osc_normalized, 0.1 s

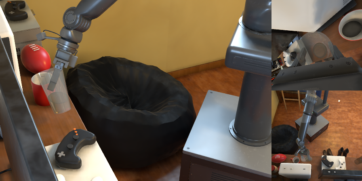R 627 566 142, 17 56 -81, 43 -79 -45, 77. Camera -28 1567 995, 28 -75 -60, -93 -36 2

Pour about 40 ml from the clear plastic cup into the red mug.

[0.021, -0.016, -0.006, 0.074, 0.097, -0.038, -0.34]
